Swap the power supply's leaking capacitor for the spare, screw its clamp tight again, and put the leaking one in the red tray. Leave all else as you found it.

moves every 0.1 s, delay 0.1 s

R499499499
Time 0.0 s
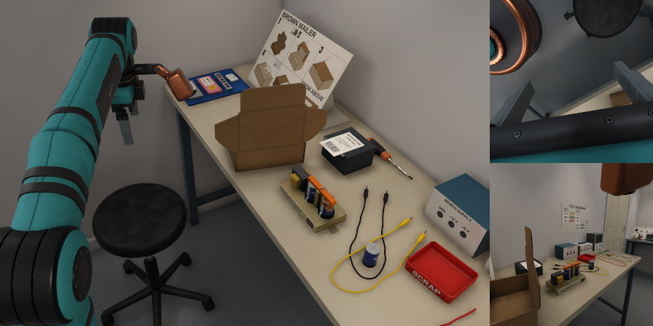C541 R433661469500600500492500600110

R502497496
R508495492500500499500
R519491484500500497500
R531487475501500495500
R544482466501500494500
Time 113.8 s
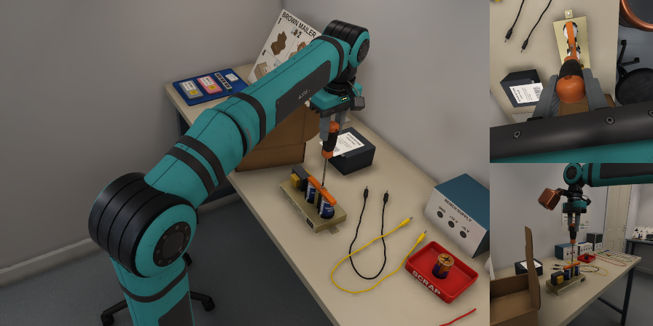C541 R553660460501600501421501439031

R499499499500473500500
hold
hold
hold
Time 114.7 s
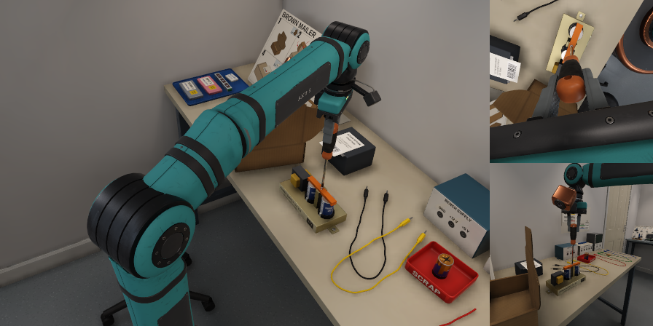C541 R553661460501600501453501412031

R500502498499544500500
R500503499499561501500
R500503499499568501500
R499503499499570501500
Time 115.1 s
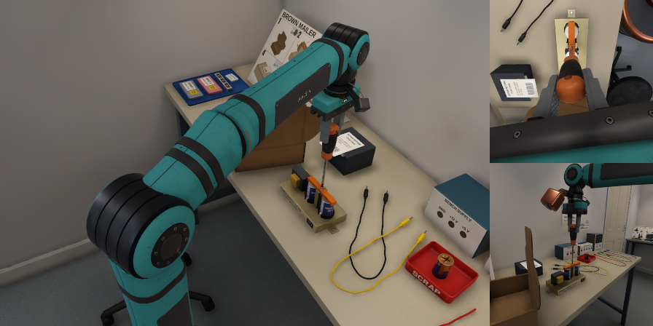C541 R553661460500600501412501453031

R499503498499570500500
R499503498499570500500
R499503498499570500500
R499503498499570501500
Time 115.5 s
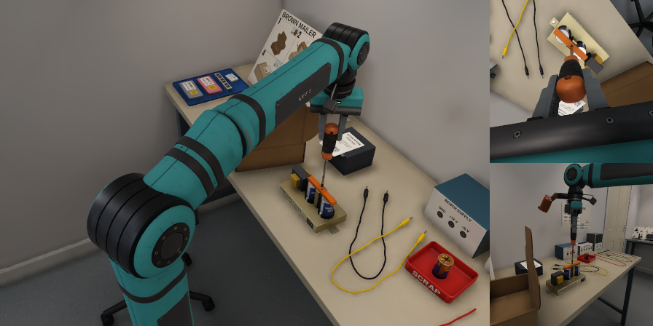C541 R553661460501600501402500522031

R499502499499570501500
R499502499499570501500
R499503499499570501500
R499503498499569501500
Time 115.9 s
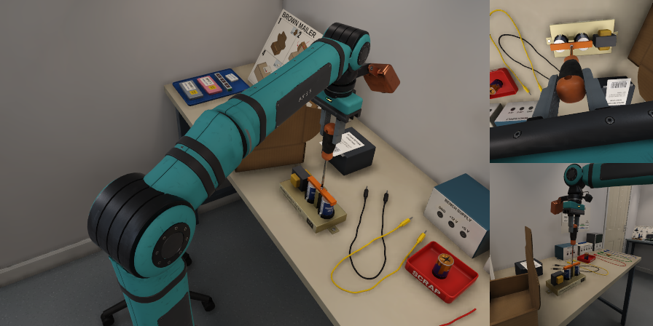C541 R553661460500600501459499591031

R499502498499569501500
R499502499499570501500
R498502499499570501500
R498503499499570501500
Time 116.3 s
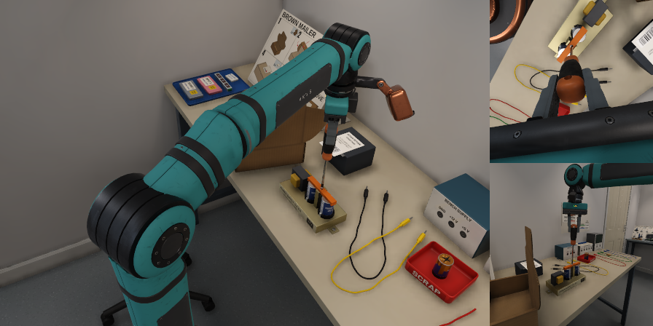C541 R553661460500600501528499596031

R499503499499570501500
R499503499499570501500
R499503499499570501500
R499503499499570501500
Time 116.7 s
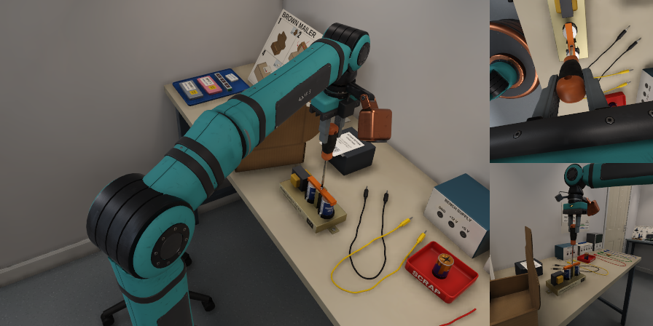C541 R553661460500600501589499545031

R499503499499570501500
R500503499499567501500
R500503499499549501500
R499502499499527501500
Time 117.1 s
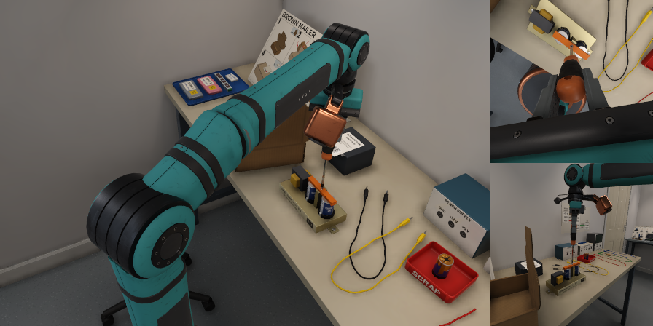C541 R553661460500600501595500468031

hold
hold
hold
R499498498
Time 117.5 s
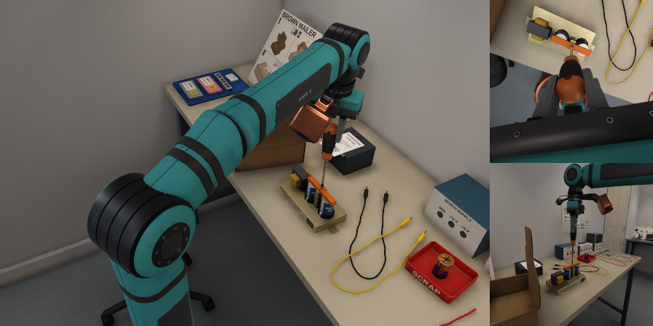C541 R553661460500600501589500454031

R499495498500496500500
R499494498500478500500
R499495498500456500500
R499497499500439500500
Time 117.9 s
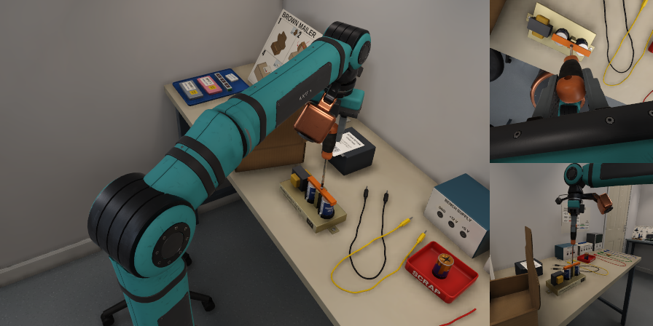C541 R553660460500600501594501466031

R500498499500432499500
R499498499500431499500
R499498499500431499500
R499498499500431499500
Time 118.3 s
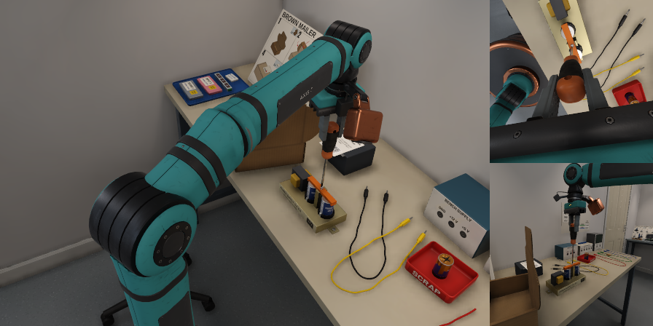C541 R553660460499600500586501551031

R499499499500431499500
R499498499500431499500
R499498499501431499500
R499498499501431500500
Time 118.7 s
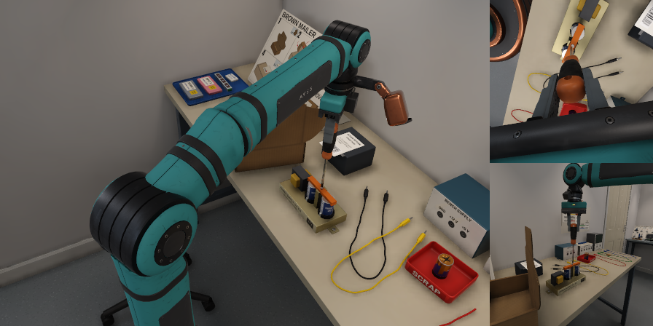C541 R553660460500600499522501598031

R499499499501431500500
R499499499500431500500
R499499499500431500500
R499498499500431500500
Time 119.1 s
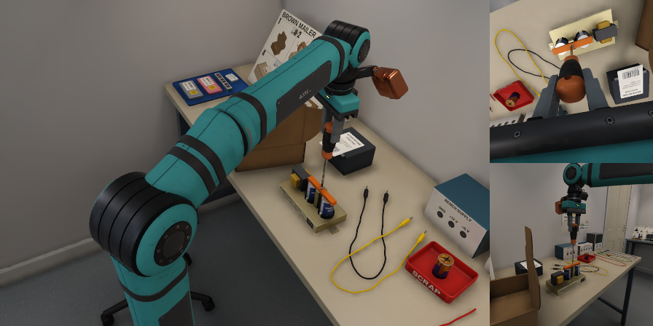C541 R553660460500600499453501588031

R499498499501431500500
R499498499501431500500
R499498499500431500500
R499499499500431500500
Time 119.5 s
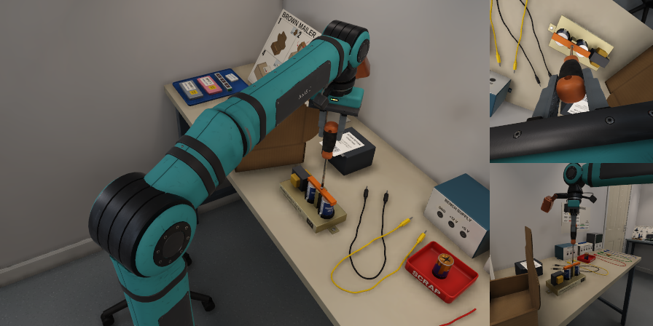C541 R553660460501600500403501526031

R499499499500431500500
R499499499500431500500
R499498498500431500500
R499499498500433500500
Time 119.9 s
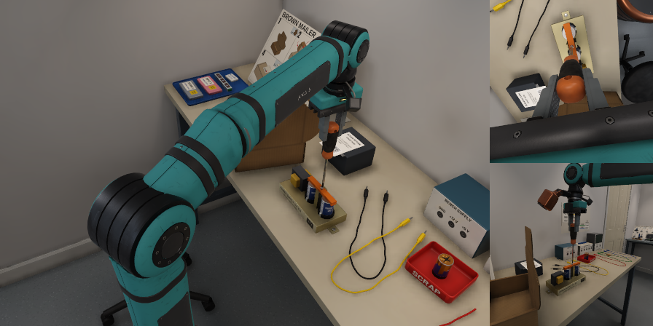C541 R553660460501600501415501447031

R499502498500451500500
R499506499499476500500
R499506499499512500500
R499503499499541500500
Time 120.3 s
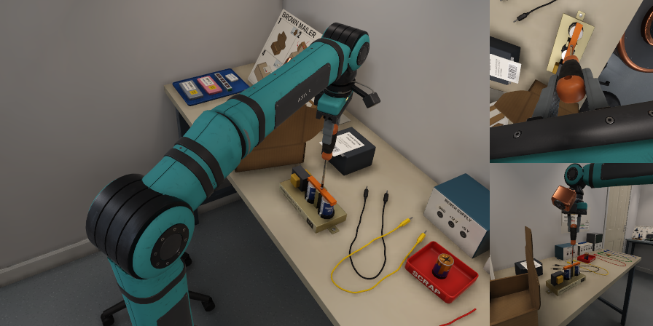C541 R553661460501600501452502412031

R500503499499561501500
R500503499499568501500
R500503499499570501500
R499503498499570500500
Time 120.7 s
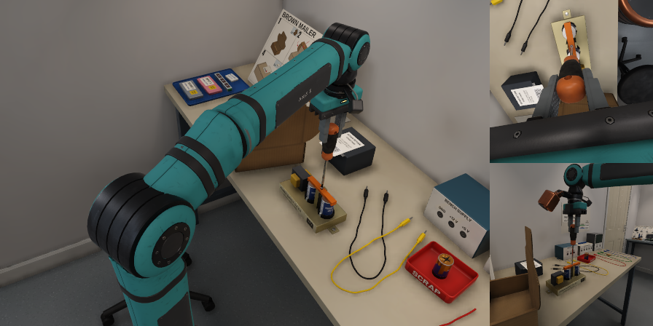C541 R553661460500600501408500460031

R499503498499570500500
R499503498499570500500
R499503498499570500500
R499503498499570500500
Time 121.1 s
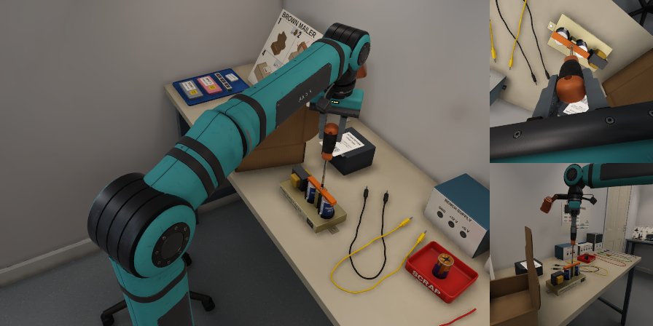C541 R553662460500600501412500548031

R499502498499570500500
R499503499499571500500
R499503499499571500500
R499502499499570500500
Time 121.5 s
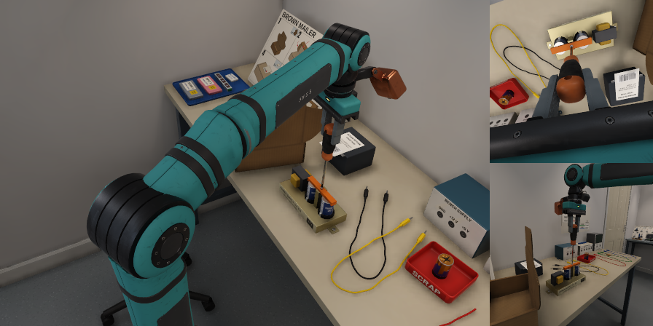C541 R553662460500600501466499594031

R499502499499570501500
R499502499499570501500
R499503499499570501500
R499502499499570501500
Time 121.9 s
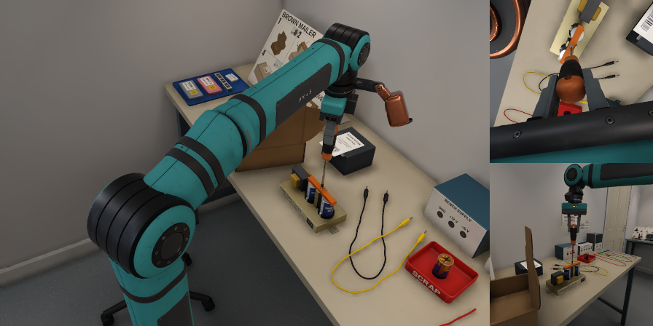C541 R553662460500600501545499589031

R499502499499570501500
R499502499499571501500
R499503499499571501500
R499503498499570501500
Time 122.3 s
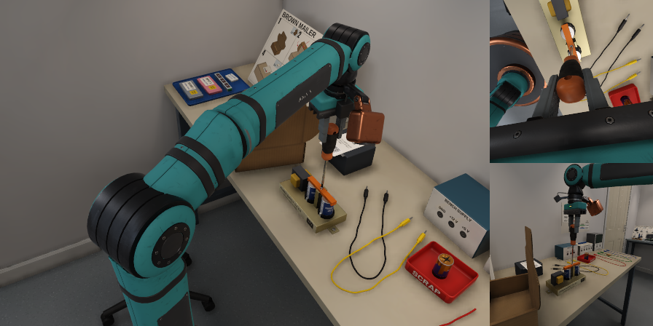C541 R553662460500600501596500528031

R499503498499568501500
R499503499499552501500
R499503499499530501500
hold
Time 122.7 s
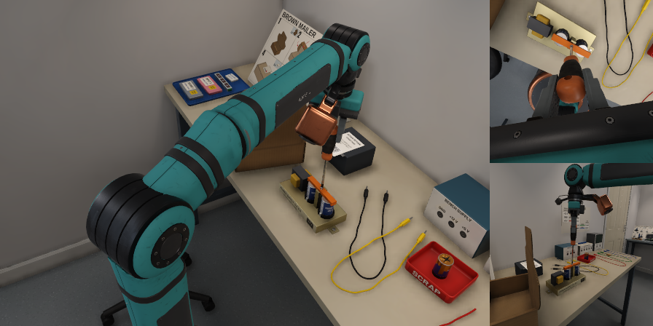C541 R553662460500600501591500458031

hold
hold
R499498499
R499495499499497500500
R499494498499478500500
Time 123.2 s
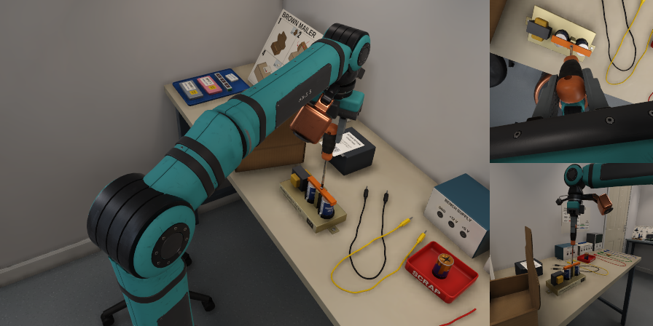C541 R553662460500600501589501454031

R498495498500456500500
R499497498500439500500
R499498499500433499500
R500498499500431499500
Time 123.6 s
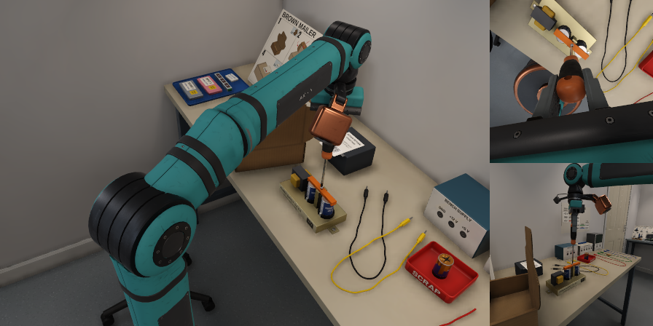C541 R553661460499600500600501503031

R499498499500431499500
R499498499500431499500
R499498499500431499500
R499498499500431500500
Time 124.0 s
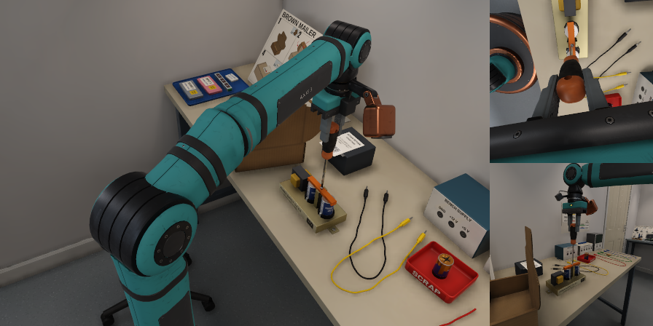C541 R553661460500600499574501567031

R499498499500431500500
R499499499501431500500
R499499499501431500500
R499498499501431500500
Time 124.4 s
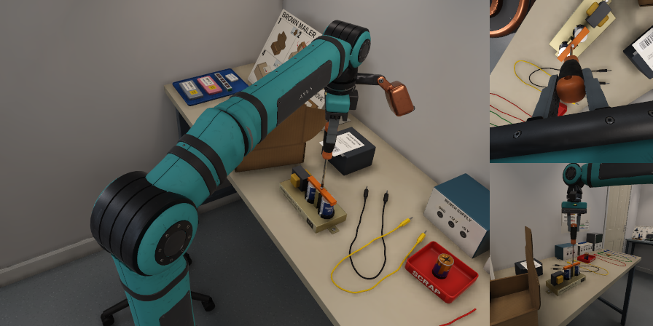C541 R553661460500600499502501600031

R499498499500431500500
R499498499500431500500
R499499499500431500500
R499499499501431500500
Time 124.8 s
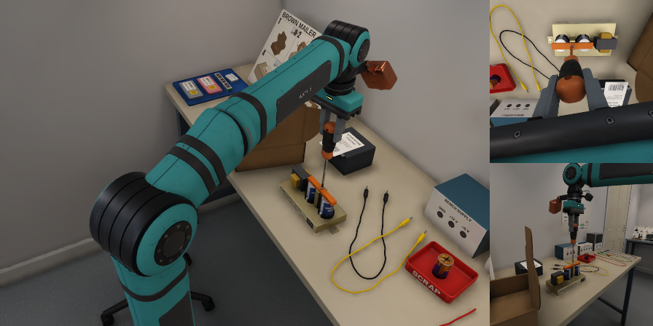C541 R553660460500600499428501570031

R499499499501431500500
R499498499500431500500
R499498498500431500500
R499498499500431500500
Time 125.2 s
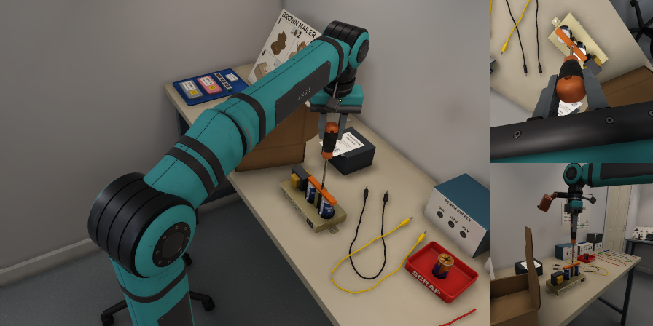C541 R553661460501600500400501496031

R499499499500431500500
R498499499499433500500
R499503499499451500500
R499506499499476500500
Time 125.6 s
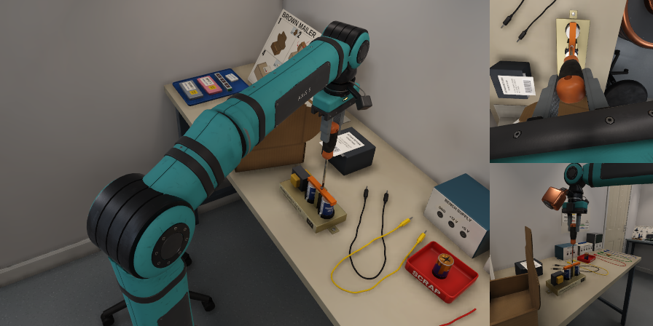C541 R553661460501600501434501425031

R499506499500512501500
R499503498500541500500
R499503499500560500500
R500503499500568501500
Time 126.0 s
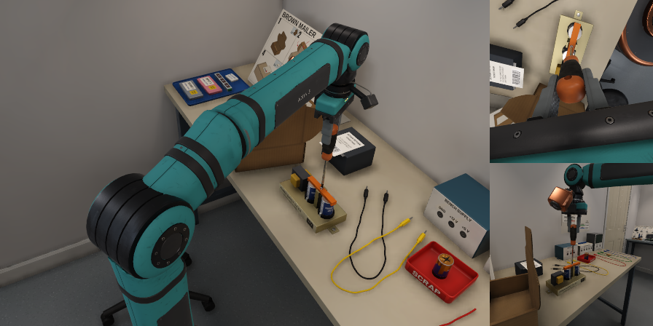C541 R553662460501600501438501422031

R500503499500570501500
R500503499500571500500
R499503499499570500500
R499503499499570500500
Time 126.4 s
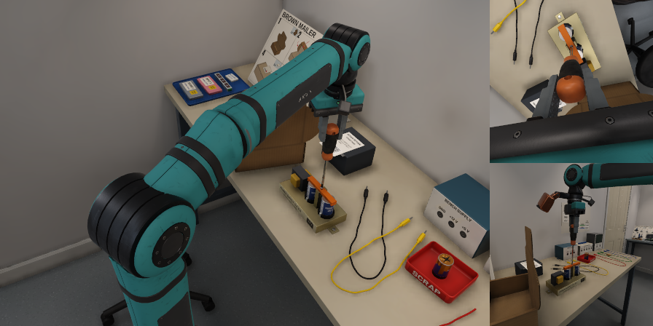C541 R553662460500600501401500490031

R499503498499570500500
R499503498499571500500
R499503498499571500500
R499503498499570500500
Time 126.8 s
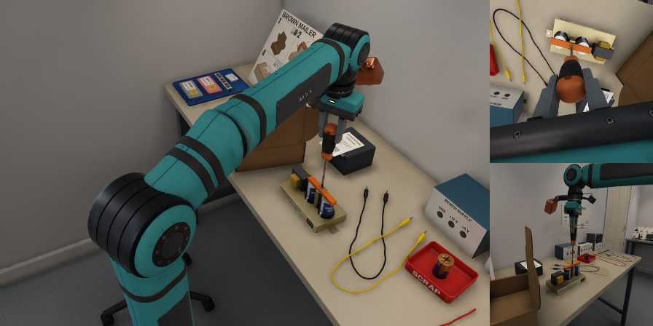C541 R553662460500600501424500565031

R499503499499570500500
R499503499499570500500
R499503499499570501500
R499503499499570501500
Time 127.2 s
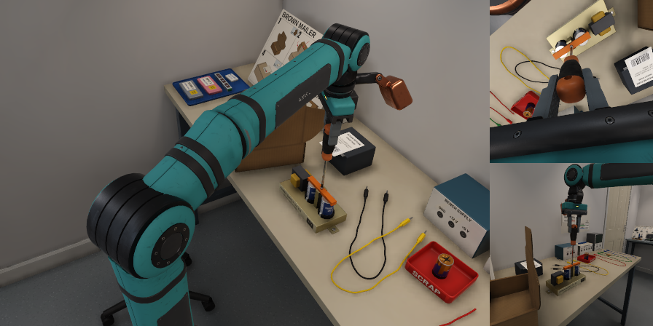C541 R553662460500600501506499600031

R499503499499570501500
R499503499499571501500
R499502499499571501500
R499503499499571501500
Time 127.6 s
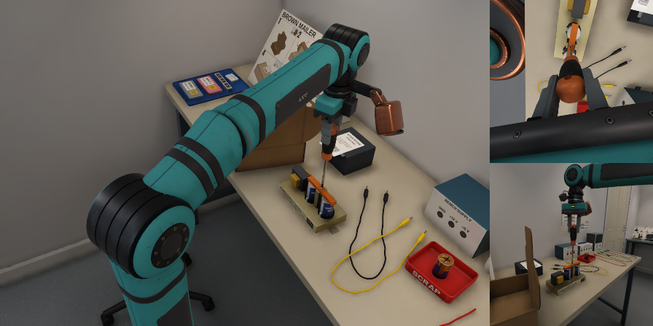C541 R553662460500600501577499564031

R499503499499570501500
R499503499499570501500
R499503499499569501500
R499503499499552501500
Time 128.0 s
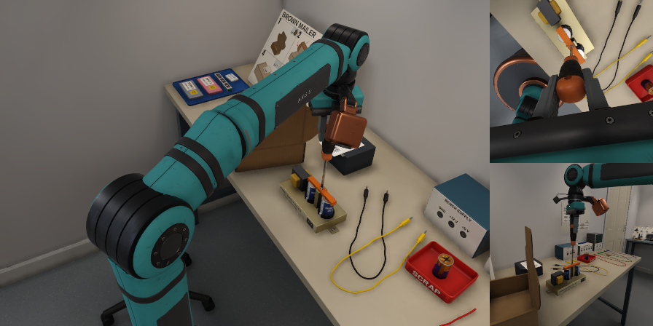C541 R553662460500600501600500498031

R499503498499530501500
hold
hold
hold
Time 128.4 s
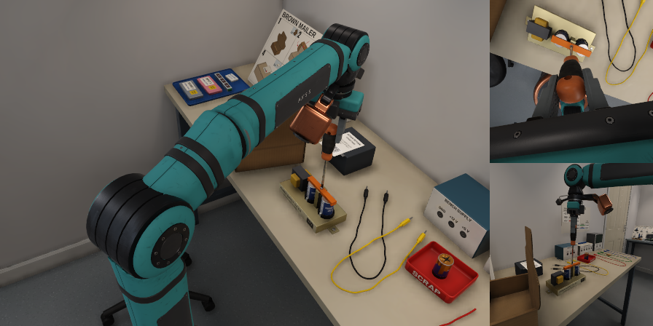C541 R553662460500600501589500454031

R499498499
R499495499499497500500
R499494499499478500500
R499495498500456500500
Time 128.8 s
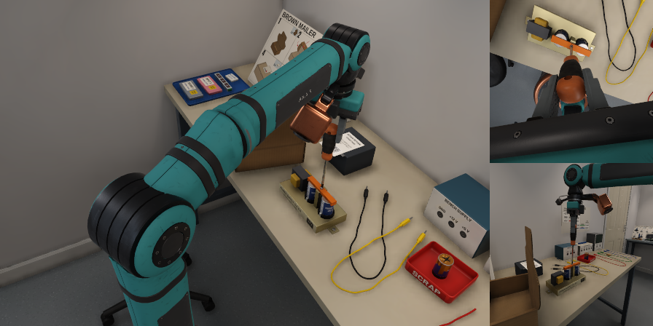C541 R553661460500600501590500456031

R499497498500439500500
R499498499500433500500
R499498499500431499500
R499498499500431499500
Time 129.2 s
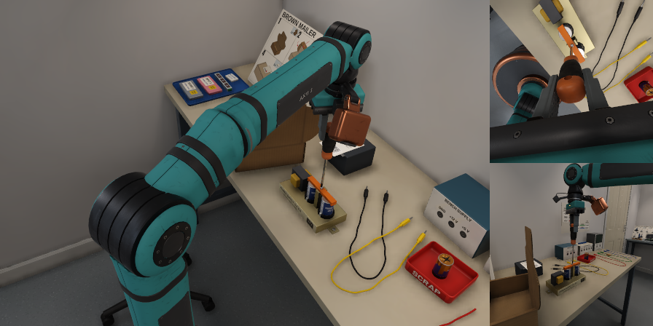C541 R553661460499600500597501522031

R499498499500431499500
R499498499500431499500
R499499499500431499500
R499499499501431500500
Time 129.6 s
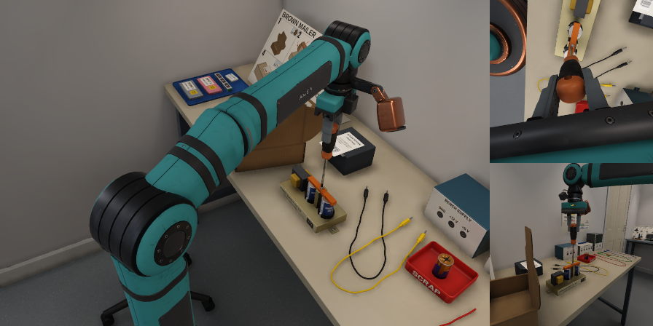C541 R553661460500600499541501591031

R499498499501431500500
R499498499501431500500
R499498499500431499500
R499499499500431499500
